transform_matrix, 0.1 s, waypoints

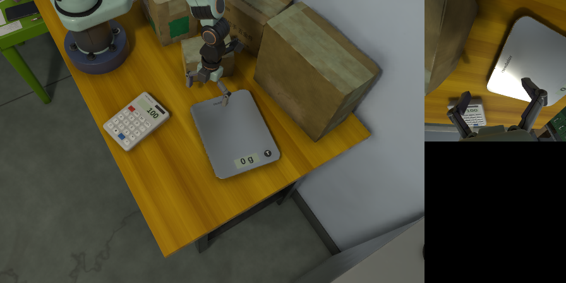R 314 172 55, 7 -14 -99, 89 46 0, 92. Camera 734 -75 808, -36 23 -90, 51 86 2
matrix: -0.453 0.888 0.073 0.314 0.877 0.459 -0.140 0.172 -0.158 0.001 -0.987 0.055; gripper: 0.092

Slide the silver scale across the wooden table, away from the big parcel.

matrix: -0.404 0.914 0.026 0.330 0.913 0.405 -0.049 0.215 -0.055 0.005 -0.998 0.051
